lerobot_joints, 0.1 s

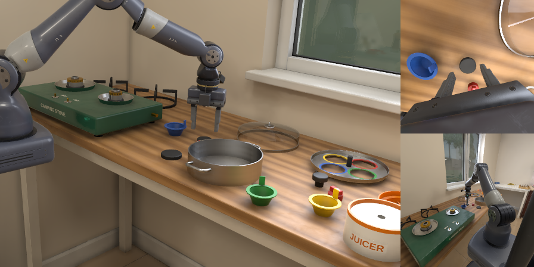R joints 30 56 58 0 66 -67, 560 -291 901, 0 1 -100, 59 -81 -1, 61. Torso joints 508. Base. Camera -388 -1279 1350, 65 69 -33, 74 -67 5
{"j1.pos": 30.3, "j2.pos": 56.0, "j3.pos": 58.4, "j4.pos": 0.4, "j5.pos": 65.7, "j6.pos": -66.9, "grip.pos": 55, "t1.pos": 508.2, "forward.pos": 0.0, "left.pos": 0.0, "turn_left.pos": 0.0}

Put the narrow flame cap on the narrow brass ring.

{"j1.pos": 30.3, "j2.pos": 56.3, "j3.pos": 58.4, "j4.pos": 0.4, "j5.pos": 65.5, "j6.pos": -66.9, "grip.pos": 55, "t1.pos": 508.2, "forward.pos": 0.0, "left.pos": 0.0, "turn_left.pos": 0.0}
